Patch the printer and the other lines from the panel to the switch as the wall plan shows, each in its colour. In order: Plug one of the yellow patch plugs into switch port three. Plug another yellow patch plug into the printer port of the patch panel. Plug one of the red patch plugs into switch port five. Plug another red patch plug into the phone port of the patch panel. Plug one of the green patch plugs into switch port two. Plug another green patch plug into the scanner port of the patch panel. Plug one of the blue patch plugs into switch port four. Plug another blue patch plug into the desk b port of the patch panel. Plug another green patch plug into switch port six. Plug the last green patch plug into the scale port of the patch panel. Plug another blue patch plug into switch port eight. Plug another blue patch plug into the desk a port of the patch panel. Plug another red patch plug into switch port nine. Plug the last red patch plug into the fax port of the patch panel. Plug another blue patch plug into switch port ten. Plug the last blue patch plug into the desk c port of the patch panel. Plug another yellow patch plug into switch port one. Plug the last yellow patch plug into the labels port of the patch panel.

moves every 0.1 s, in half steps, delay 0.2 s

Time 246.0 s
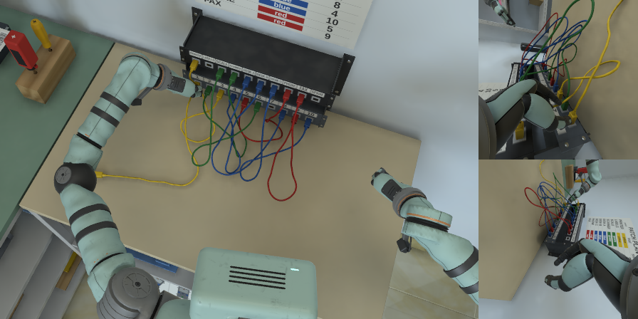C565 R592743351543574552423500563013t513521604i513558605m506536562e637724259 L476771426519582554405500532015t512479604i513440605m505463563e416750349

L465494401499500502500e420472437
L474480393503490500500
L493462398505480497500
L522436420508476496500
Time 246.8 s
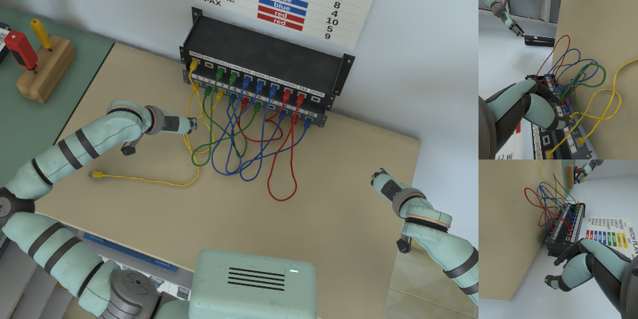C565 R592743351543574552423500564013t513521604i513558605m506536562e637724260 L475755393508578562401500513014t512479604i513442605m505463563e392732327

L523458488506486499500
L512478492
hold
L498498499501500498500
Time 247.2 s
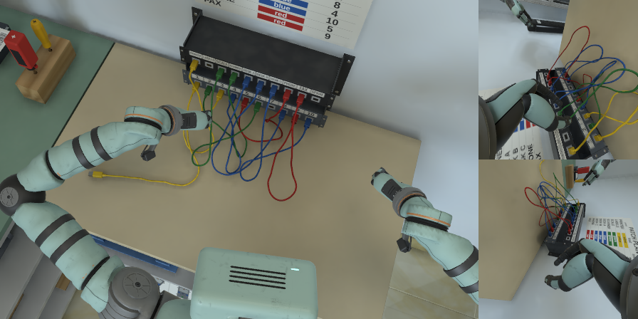C565 R592743352543574552423500563013t513521604i513558605m506536562e637724260 L483743390499574567400499499014t512479604i513442605m505463563e397729332

L498498499
hold
L498498496500498500500
L490500490500492500500
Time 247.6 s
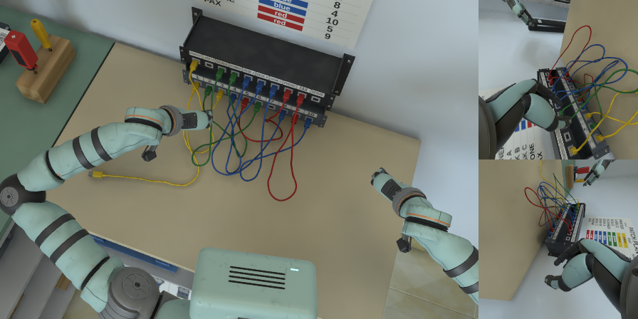C565 R592743351543574552423500563013t513521604i513558605m506536562e637724260 L483743390499574567400500499014t512479604i513442605m505463563e397729332

L480504481498482499500
L465510474497470500500
L449516471497458500500
L434526474497450500500
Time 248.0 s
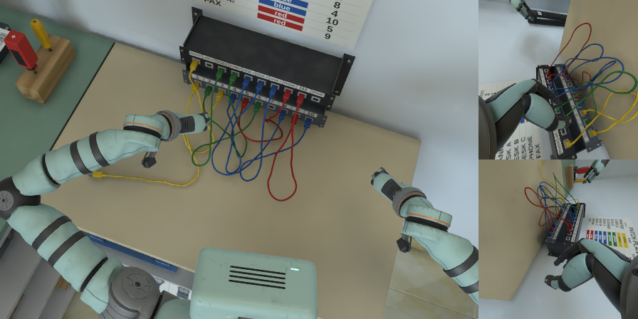C565 R592743352543574552423500563013t513521604i513558605m506536562e637724260 L480744388493575566401500489014t512479604i513442605m505463563e395728330

L424534476497446500500
L414540478498446499500
L407546480498446499500
L405550483496446499500
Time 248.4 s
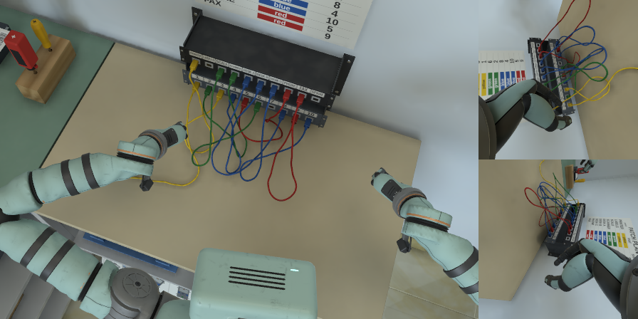C565 R592743351543574552423500563013t513521604i513558605m506536562e637724260 L464751382469576557412500452014t512479604i513442605m505463563e390720318

L405554486497446497500
L405560489498446499500
L410566490497446500500
L415570492498444499500
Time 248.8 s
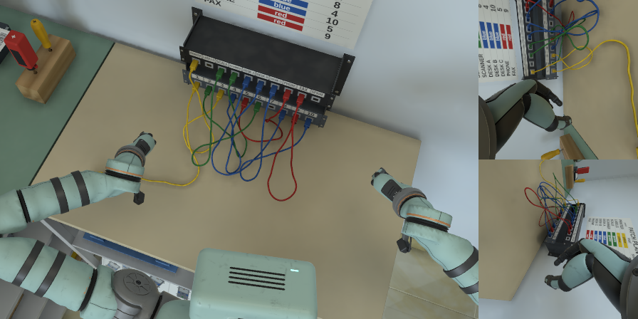C565 R592743351543574552423500563013t513521604i513558605m506536562e637724260 L445762379452577542435501424014t512479604i513442605m505463563e389711305

L424574494498446499500
L441576496498454499500
L456574497498462499500
L471560497500474500500
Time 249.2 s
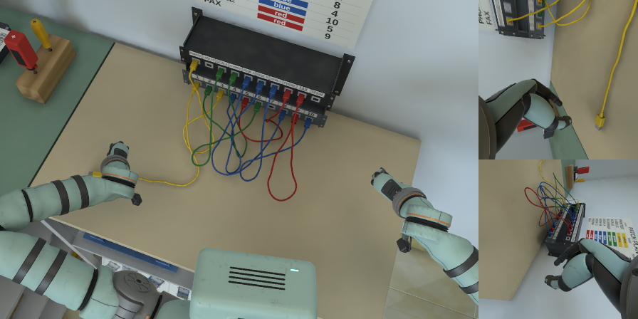C565 R592743351543574552423500563013t513521604i513558605m506536562e637724260 L425778377440578518471500404014t512479604i513442605m505463563e389712307

L484544497500486500500
L494522498
L500504497500498500500
hold
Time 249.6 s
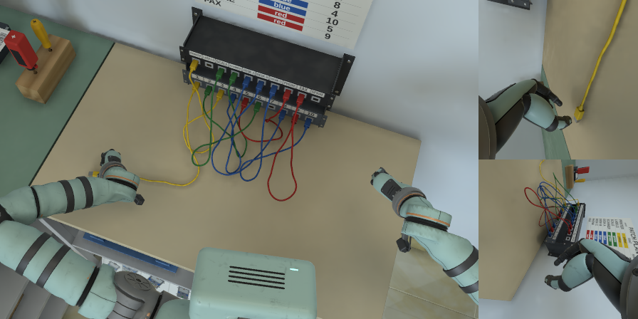C565 R592743352543574552423500563013t513521604i513558605m506536562e637724260 L418793376439579505492500400014t512479604i513442605m505463563e388721314

hold
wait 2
L500498500
hold
hold
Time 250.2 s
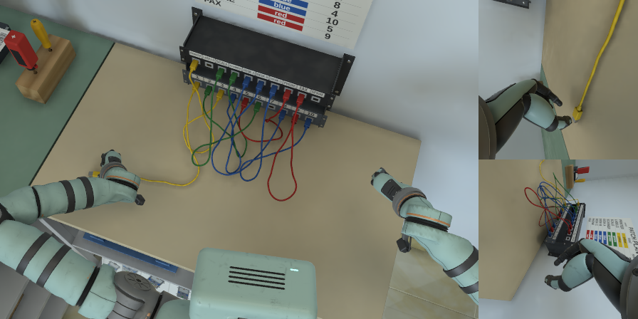C565 R592743351543574552423500563013t513521604i513558605m506536562e637724260 L418793376439579505492500400014t512479604i513442605m505463563e388722314

hold
L494510498
L488522498
L487526500
L490526500t500498500i500501500
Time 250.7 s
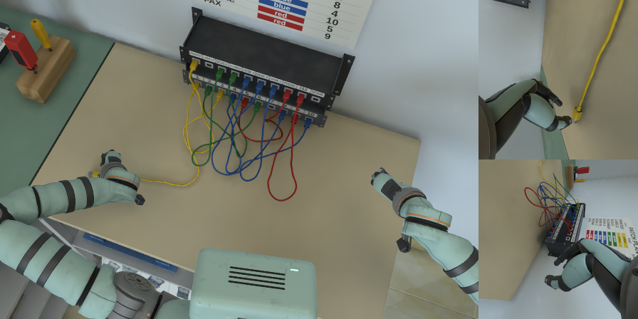C565 R592743351543574552423500563013t513521604i513558605m506536562e637724260 L418794376439579505492500400014t512479604i513442605m505463563e388722314

L494522498t500496500i500504500
L498514499t500496500
Lt500496500i500504500
L500498497t500496500i500504500
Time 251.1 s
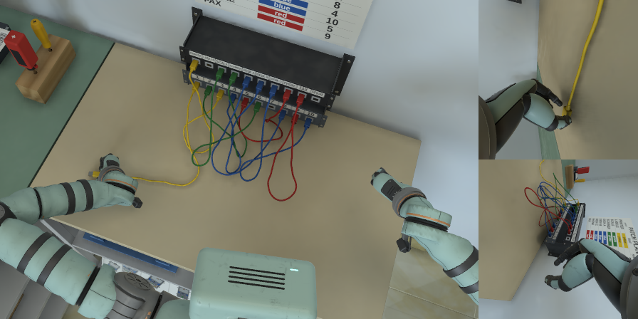C565 R592743351543574552423500563013t513521604i513558605m506536562e637724260 L416800376439579505492500400013t513478604i513443605m505463563e387725316

L500498497t500496500i500504500
L500494497t500496500i500504500
L500476490t500499500i500501500
L505454481500504500500t501495498i501505498m500501499
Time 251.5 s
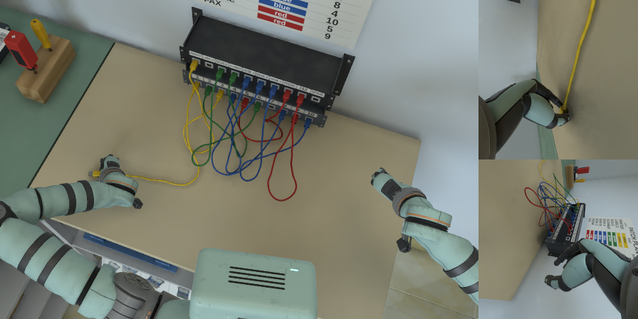C565 R592743351543574552423500563013t513521604i513558605m506536562e637724260 L415801376439579505492500400006t512474604i513448605m505463563e387726316

L517430480500516500500t501494498i501506498m500500497
L530412486500528500500i501505498e507434451
L543412499498540499500t501494498i501506498m500500497
L552422512500552497500t501493498i501507498m500500497
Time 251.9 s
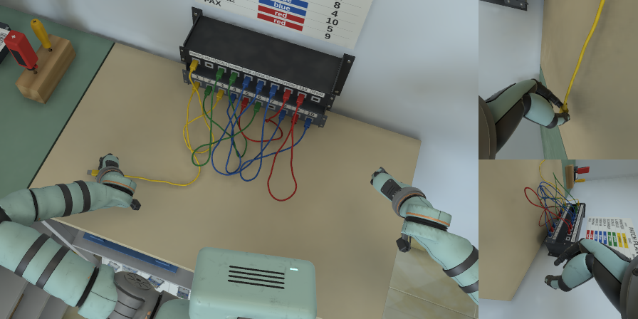C565 R592743352543574552423500564013t513521604i513558605m506536562e637724260 L417792374439579508487500401004t513473604i513449605m505463562e388717311

L561430524500556497500t501491498i501508498
L566434534498556499500t501490497i501509497m500500497
L569436542500556497500t501489497i502510497
L575438547498556496500m500500497
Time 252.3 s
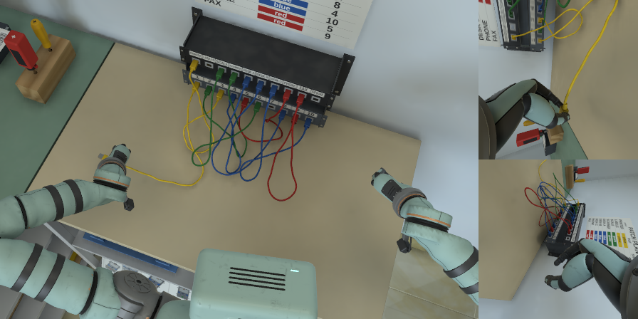C565 R592743351543574552423500564013t513521604i513558605m506536562e637724260 L429775377447579529452500412004t513472604i513449605m505463558e390706301

L580442553498556496500t501489496i502511496
L581448559500556497500m500500498
L581454562500556497500
L580458563500556497500m500499498
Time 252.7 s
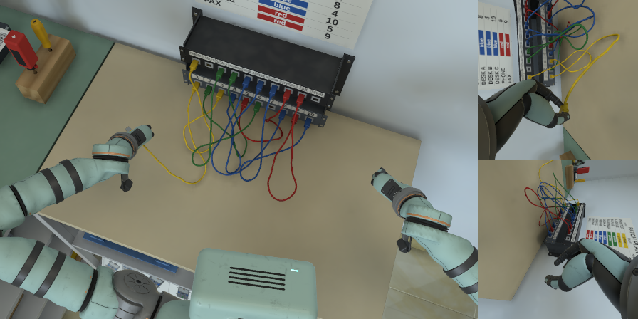C565 R592743351543574552423500564013t513521604i513558605m506536562e637724260 L444764386461581544424499435003t513472604i514449605m506463555e389711306

L574464564498556499500e538580602
L573470563500556500500
L570476560501556498500
L561484558500554500500
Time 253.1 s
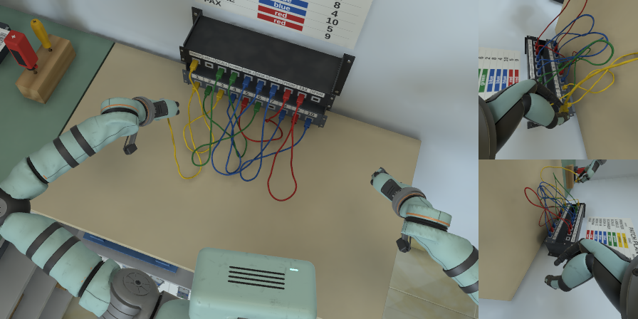C565 R592743352543574552423500563013t513521604i513558605m506536562e637724260 L464754403487582555403499478004t513472604i514449605m506462553e393729327

L554494557500548500500
L546502554501540498500
L534506544503528500500
L521508531502516501500
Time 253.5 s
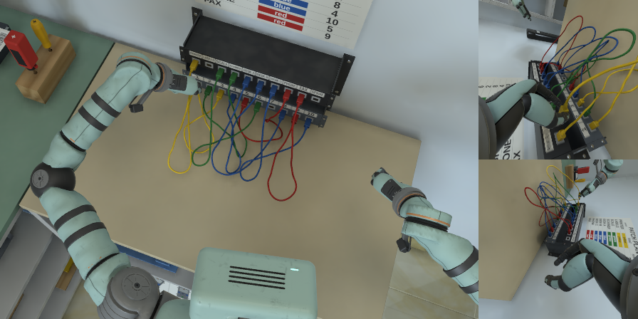C565 R592743351543574552423500564013t513521604i513558605m506536562e637724260 L479751417511583554402500519004t513472604i514449605m506462553e410739346

L509504515
hold
Lt501491497i501509497
Lt501494499i500505499
